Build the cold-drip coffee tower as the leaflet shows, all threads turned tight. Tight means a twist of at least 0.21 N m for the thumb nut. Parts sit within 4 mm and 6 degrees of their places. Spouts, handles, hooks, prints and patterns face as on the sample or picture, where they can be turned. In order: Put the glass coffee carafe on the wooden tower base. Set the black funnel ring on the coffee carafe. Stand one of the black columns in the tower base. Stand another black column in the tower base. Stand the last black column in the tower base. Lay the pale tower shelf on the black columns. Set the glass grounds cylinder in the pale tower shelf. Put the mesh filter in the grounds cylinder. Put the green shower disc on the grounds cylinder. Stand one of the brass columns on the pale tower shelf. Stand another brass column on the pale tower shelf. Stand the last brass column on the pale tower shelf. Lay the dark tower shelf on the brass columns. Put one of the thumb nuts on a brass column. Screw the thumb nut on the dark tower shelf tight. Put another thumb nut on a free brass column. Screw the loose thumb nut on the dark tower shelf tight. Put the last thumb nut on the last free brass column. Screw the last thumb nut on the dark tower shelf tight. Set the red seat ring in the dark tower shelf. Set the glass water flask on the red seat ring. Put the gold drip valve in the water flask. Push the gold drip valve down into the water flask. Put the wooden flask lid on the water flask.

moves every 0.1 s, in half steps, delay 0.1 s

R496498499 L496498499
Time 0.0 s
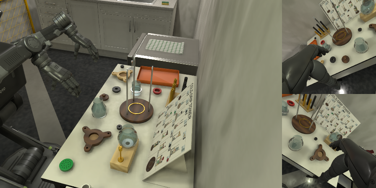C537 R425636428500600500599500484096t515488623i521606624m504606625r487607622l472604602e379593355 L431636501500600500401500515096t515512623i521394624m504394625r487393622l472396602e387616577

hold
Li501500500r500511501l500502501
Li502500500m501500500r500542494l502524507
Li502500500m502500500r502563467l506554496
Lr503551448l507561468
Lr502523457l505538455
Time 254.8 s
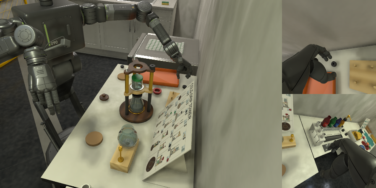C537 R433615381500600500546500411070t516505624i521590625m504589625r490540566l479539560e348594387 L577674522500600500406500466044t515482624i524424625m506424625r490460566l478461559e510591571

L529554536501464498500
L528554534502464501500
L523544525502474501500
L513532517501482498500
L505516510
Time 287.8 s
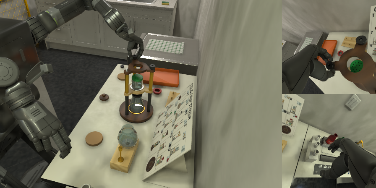C537 R447615339500600500584500445070t516505624i521590625m504589625r490540566l479539560e380593294 L499620485499600500409499457024t516473624i524434625m506434625r490460565l479461559e433568541

L499498502500606500500r500500497l501500497e440542559
L500498500500604500500t499489497i499507498m500505498r500500497
L500496500498598499500t499490498m500505499r500500497l501500498
L500496500498594499500r500500497l500500498
L498496499498592499500r500500497l500500498
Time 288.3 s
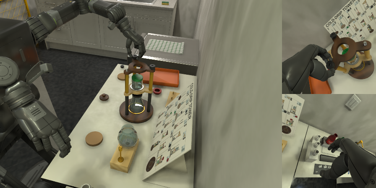C537 R447615339500600500584500445070t516505624i521590625m504589625r490540566l479539560e380593294 L499620485499600501411499546022t516471624i523435625m506435625r490460561l479460555e422577551

L498496499498590499500
L500498500498592499500i500507499r500499497l500499498
L498498499500594500500
L498498499500598500500
L498498499500606500500r499499499l500499498e564490449
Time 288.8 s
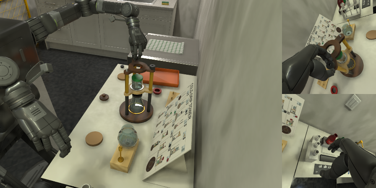C537 R448615339500600500584500445070t516505624i521590625m504589625r490540566l479539560e380593294 L499620485499600501474499597022t516471624i524435625m507435625r491459557l479459553e430578546

L498498499498610499500t499495499i499504499m500502499
L498498499499610497500t499496499i499503499r499498499l500499499e572486426
L498498499501608498500t499497499r500499500l500500501
L496496499503606499500t499496499r500499501
L496496499502592501500t500493498i499505499m500503499
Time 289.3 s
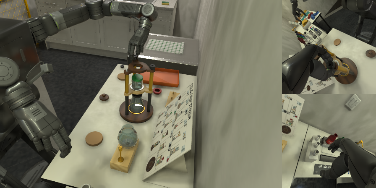C537 R448615339500600500584500445070t516505624i521590625m504589625r490540566l479539560e380593294 L499620485501600500566500575023t515472624i524435625m507435625r490458557l478459552e447576527

L497498501500576500500t500489497i499506498m500504498e537492439
L497498501500566500500r500500499l500500499e524476447
L496496500503566499500t500488497i499507498m499505499e517450442
L496496500503568499500t500492498i500505499m500503500r500499499e511432436
L497496501500554500500r500499499e504446448
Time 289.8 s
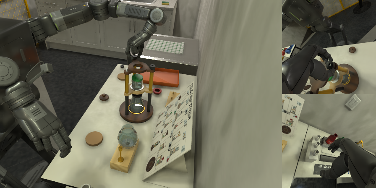C537 R448615339500600500584500445070t516505624i521590625m504589625r490540566l479539560e380593294 L499621485500600500598500521021t515472624i523435625m506436625r490457556l478459551e454567512

L497496501500526500500
Lt500492498
Lt499493498
Li499504499m500502499l501500500
Lt500495499i499503499m500501499
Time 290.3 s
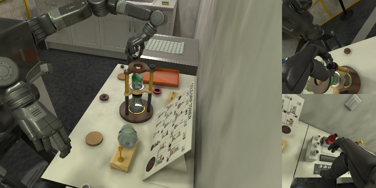C537 R448615339500600500584500445070t516505624i521590625m504589625r490540566l479539560e380593294 L499620485500600500600500509022t515472624i524435625m507436625r490457556l478459551e454564509

Lt500498500i500501500m500501500l500500501
L497498501500496500500t501500500i500499500m500499500l499500500
L497498501500470500500t501501500i500499500m500499500e498514518
L497498501500442500500t500502500i500498500m500498500e489524541
L497498503500416500500t500502500i500497500m500497500l501500500
L497500503500400500500t500504500i500495500m500494500r500501501l501500501e465522579
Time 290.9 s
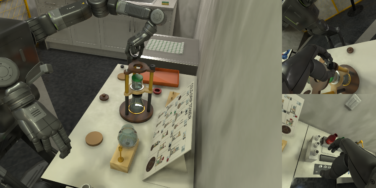C537 R448615338500600500584500445070t516505624i521590625m504589625r490540566l479539560e380593294 L499620484500600500593500537027t515475624i524433625m507434625r490457556l477459551e452568517

L497498501501392498500t500503500r500501502l501501503
L497498501499392497500r500502506l500501504e441526596
L498496499498392499500r500501504l501501503
L498496499498390499500r500503504
L498496499499390497500r500502504l501502503e424504572
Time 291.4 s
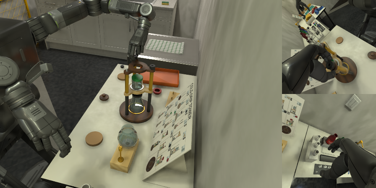C537 R448615339500600500584500445070t516505624i521590625m504589625r490540566l479539560e380593294 L499621485499600501522499597034t515478624i524429625m507428625r490459561l478460555e437573539

L498498499499390497500
L497498497498398499500l501501503
L497498497498408499500r500499501
L497496497500414500500r500499501
L497498497500416500500r500499501l500499501
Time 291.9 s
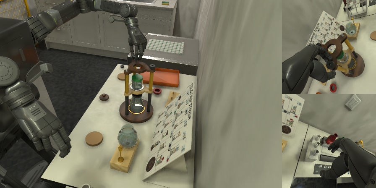C537 R447615339500600500584500445070t516505624i521590625m504589625r490540566l479539560e380593294 L499621485499600500437499577035t515478624i524429625m507428625r490460565l479461559e422574550

L499498497500416500500e497508503
L500498500500412500500l500500501e512518496
L500498500500406500500
L500498500501400498500
L501496498501394498500
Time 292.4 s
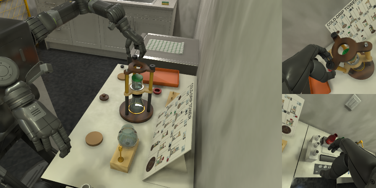C537 R447615339500600500584500445070t516505624i521590625m504589625r490540566l479539560e380593294 L499621485499600500400499508035t515478624i524429625m507428625r490460566l479461560e426574548

L501498498500392500500
L501498498502390501500e568452425
L500498500502400501500
L500498500502412501500e550462427
L497500501501440503500
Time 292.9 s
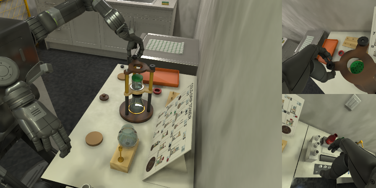C537 R448615338500600500584500445070t516505624i521590625m504589625r490540566l479539560e380593294 L499620485500600499433500425035t515478624i524429625m507428625r490460566l479461560e441564531

L497496501502474501500
hold
L497498503500500500500
hold
hold
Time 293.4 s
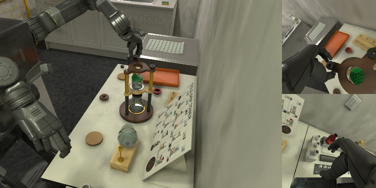C537 R447615339500600500584500445070t516505624i521590625m504589625r490540566l479539560e380593294 L499620485500600500449500414035t515478624i524429625m507428625r490460566l479461560e443563528

L498498499
Lt500495500i500505500m500505500
L498498499500506500500
L498498499500530500500i500505500m500505500
L497498501498558499500t500499500i500501500m500501500
L497498503498584499500t501494499i500503499m500502499r500500499l500500499e450524565
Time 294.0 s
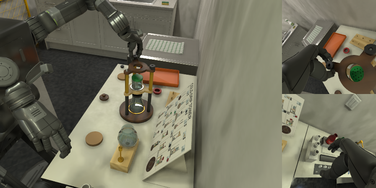C537 R448615338500600500584500445070t516505624i521590625m504589625r490540566l479539560e380593294 L499621484500600500432500427025t515474624i524434625m507433625r490460566l479461560e439565533

L497498503500600500500t501490498i499505499m500504499r500500497l500500497
L497498501500606500500i499504499l501500497
L497498501500606500500t499492498i499504499m500504499r500500497e439544561
L497498501498602499500t498491497m499505498r500500497l501499497
L500498500498600499500t498491497i500505499
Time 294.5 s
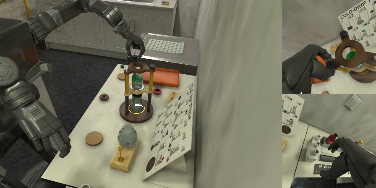C537 R447615339500600500584500445070t516505624i521590625m504589625r490540566l479539560e380593294 L499621485499600501401499511021t517471624i523435625m506434625r490460562l479461556e425574549

L500496500498596499500t498489497i500506499m500507498r500500497l500500498
L499496502498592499500m500506498r500500497l500500498
L500496500498590499500l500500498
L500496500500590500500
L500496500499592502500t497491498i499504499m500505498r500499498l500499498
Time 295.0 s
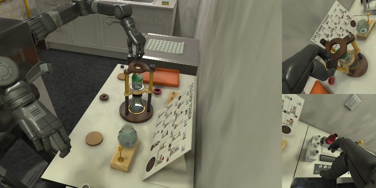C537 R447615339500600500584500445070t516505624i521590625m504589625r490540566l479539560e380593294 L499621485500600501441499581021t517471624i524436625m506435625r491460558l479460553e424579550

L500498500499598502500t497493498m500504499e550488463
L500498500499604502500t497494499i499503499
L500496500499608502500t497495499m500503499r499498499l500499500
L501498498499610502500t497496499i499503499r499498500
L501498498499610502500t497497499i500502499m500503499r499499501l500500501e574494416
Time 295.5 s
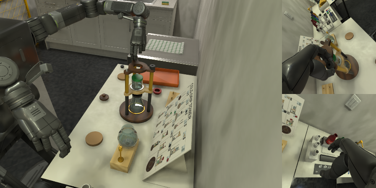C537 R447615339500600500584500445070t516505624i521590625m504589625r490540566l479539560e380593294 L499621485501600501530499595022t516471624i524435625m506434625r490458556l478459551e440577537

L499498497499608502500t497498499m500502499r500500502l500500502
L499496497499594502500t497497499m500503499r500501502l501501502
L499496497501578503500t498494498i499504499m500505498r500500501e539496434
L496496499502568501500t499490497i499506499m500506498r500500499l500500499e527478444
L496496499502566501500t499489497r500499498e518448440
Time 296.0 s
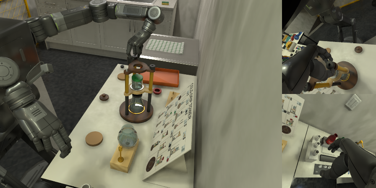C537 R448615339500600500584500445070t516505624i521590625m504589625r490540566l479539560e380593294 L500621485501600500589499545022t515471624i524435625m506434625r490458559l478459553e452575519

L496496499502568501500m500506498l500499498e513434435
L496496499502556501500t499493498i499503499m500504499r500499498e508444443
L496496499500530500500
hold
L497496501
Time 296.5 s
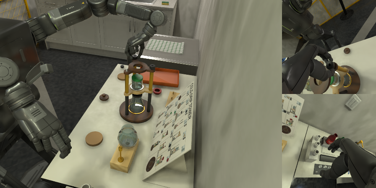C537 R448615338500600500584500445070t516505624i521590625m504589625r490540566l479539560e380593294 L499621485501600500600499509022t515472624i524436625m506435625r490457556l478458551e454565510

hold
Lt499494499m500503499
Lt500498500i500501500m500501500
L496496499500496500500t500501500i500499500m500499500
L498498499500474500500t500501500
L498498499500444500500t500502500i500498500m500498500e493522536
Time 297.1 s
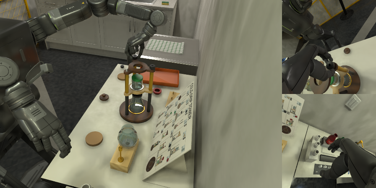C537 R448615339500600500584500445070t516505624i521590625m504589625r490540566l479539560e380593294 L499620485500600500599500513024t515473624i524435625m506434625r490457556l478458551e454565510

L497498501500418500500t500502500i500497500m500497500
L497500503500400500500t500504500i500496500m500496500e466528581
L497498503500394500500t500503500i500496500m500496500r500501502l500501501
L497498501500390500500r500500504e442524594
L497496501498390499500t500501500r500501503l501502505
